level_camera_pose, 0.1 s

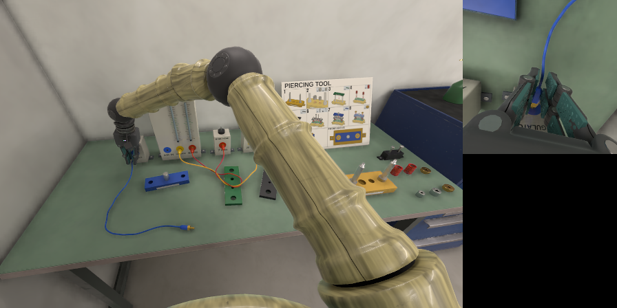R -426 548 628, -18 98 3, -98 -17 -13, 14. Base. Camera 621, 0 64 77, 100 0 0
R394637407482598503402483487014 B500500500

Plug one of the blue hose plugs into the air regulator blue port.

R393637409482598504403482486000
